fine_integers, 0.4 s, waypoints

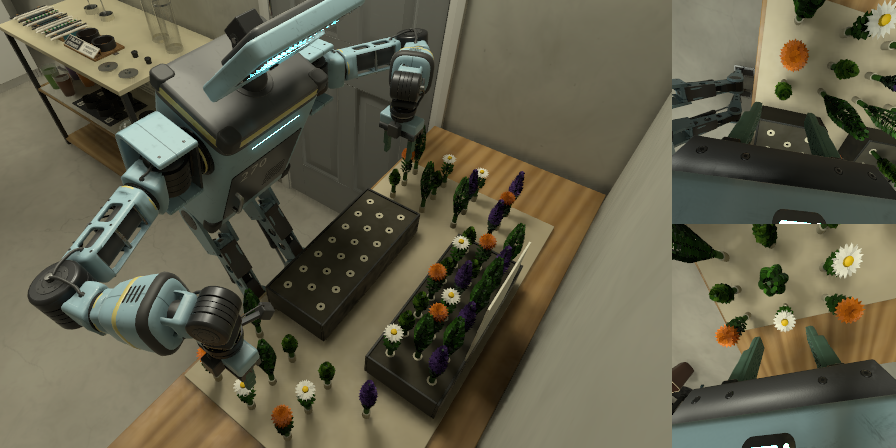R 452 -455 191, -1 0 -100, 100 1 -1, 60. L 346 280 193, 0 0 -100, 100 0 0, 60. Base. Camera 827 -622 1014, -41 52 -75, 79 61 -1
45199,-45475,19092,-22088,-22254,107,5964,34648,27981,19251,-22133,-22210,-11,5984,0,0,0

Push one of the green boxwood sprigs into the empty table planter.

45357,-45692,9590,-22094,-22246,111,5964,34702,28079,9174,-22120,-22245,1,5984,-18,14,1
